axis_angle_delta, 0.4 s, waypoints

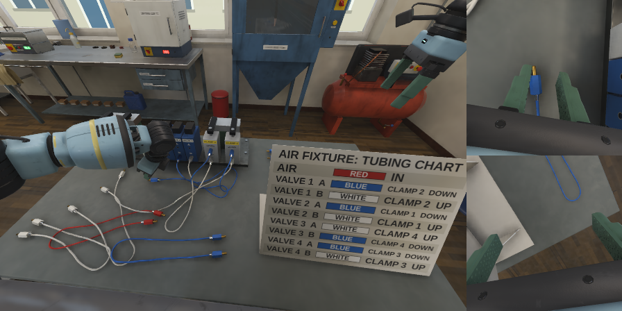R 621 -363 1190, 6 17 -98, 95 -31 0, 110. L 537 342 902, 9 49 -87, 99 -15 1, 31. Base. Head 5 44. Camera 169 7 1370, 72 6 -69, 9 -100 0

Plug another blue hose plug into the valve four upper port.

right position: 0.0 0.0 0.0
left position: -0.5 -0.8 -1.5; rotation: 0.03 0.00 1.00 15.6
base: 0.0 0.0 0.0
head: 0.1 -0.1
